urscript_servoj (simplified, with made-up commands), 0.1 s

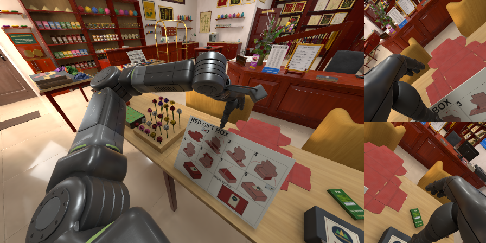R joints 118 53 -89 124 70 -79 68, 458 -164 1156, 21 2 -98, 97 9 21, 96, tips 15 -12 123, 21 106 124, 4 106 125, -13 107 122, -28 104 102. L joints 117 55 -89 124 70 -79 67, 459 177 1155, 21 -2 -98, -98 8 -21, 96, tips 15 12 123, 21 -106 124, 4 -106 125, -13 -107 122, -28 -104 102. Torso joints 298. Base. Head 42 35. Camera 74 61 1404, 58 55 -60, 67 -74 -2
right: servoj([2.0557, 0.9242, -1.5550, 2.1596, 1.2178, -1.3864, 1.1921])
right: rq_move(0)
right: set_thumb([0.015, -0.012, 0.123])
right: set_index([0.021, 0.106, 0.124])
right: set_middle([0.004, 0.106, 0.125])
right: set_ring([-0.013, 0.107, 0.122])
right: set_little([-0.028, 0.104, 0.102])
left: servoj([2.0481, 0.9536, -1.5516, 2.1622, 1.2165, -1.3837, 1.1767])
left: rq_move(0)
left: set_thumb([0.015, 0.012, 0.123])
left: set_index([0.021, -0.106, 0.124])
left: set_middle([0.004, -0.106, 0.125])
left: set_ring([-0.013, -0.107, 0.122])
left: set_little([-0.028, -0.104, 0.102])
set_torso([0.298])
set_base([0.000, 0.000, 0.0000])
set_head([0.7368, 0.6144])

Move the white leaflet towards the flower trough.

right: servoj([2.0549, 0.9293, -1.5548, 2.1606, 1.2181, -1.3836, 1.1894])
left: servoj([2.0490, 0.9486, -1.5519, 2.1613, 1.2161, -1.3865, 1.1795])
set_base([-0.007, 0.043, 0.0182])
